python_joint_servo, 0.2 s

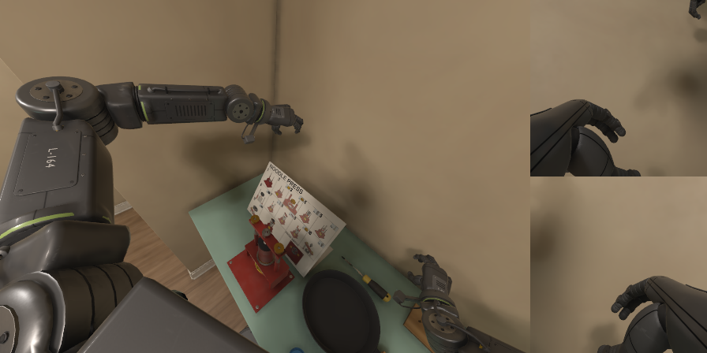R joints 59 66 -112 111 -37 -65 134, 497 -309 216, 60 0 -80, 78 -22 58, 39, tips 12 14 104, 20 65 105, 6 65 105, -8 34 55, -18 33 50. L joints 118 54 -119 101 96 -19 -30, 622 176 508, 62 -2 -79, -33 90 -27, 41, tips 12 -13 105, 20 -66 106, 5 -66 105, -8 -34 55, -18 -33 50. Torso joints 927. Base. Camera 128 33 800, 65 29 -70, 41 -91 0
right.servo_j([1.022, 1.148, -1.963, 1.945, -0.648, -1.127, 2.344])
right.gripper.move(0.039)
right.move_thumb(0.012, 0.014, 0.104)
right.move_index(0.020, 0.065, 0.105)
right.move_middle(0.006, 0.065, 0.105)
right.move_ring(-0.008, 0.034, 0.055)
right.move_little(-0.018, 0.033, 0.050)
left.servo_j([2.052, 0.947, -2.081, 1.769, 1.682, -0.326, -0.520])
left.gripper.move(0.041)
left.move_thumb(0.012, -0.013, 0.105)
left.move_index(0.020, -0.066, 0.106)
left.move_middle(0.005, -0.066, 0.105)
left.move_ring(-0.008, -0.034, 0.055)
left.move_little(-0.018, -0.033, 0.050)
torso.move(0.927)
base.move(0.000, 0.000, 0.000)

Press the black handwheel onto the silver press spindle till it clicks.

right.servo_j([0.976, 1.204, -1.961, 1.824, -0.638, -1.056, 2.555])
right.gripper.move(0.038)
right.move_middle(0.005, 0.065, 0.105)
left.servo_j([2.053, 0.947, -2.081, 1.769, 1.682, -0.327, -0.519])
left.move_middle(0.005, -0.067, 0.105)
left.move_ring(-0.008, -0.034, 0.056)
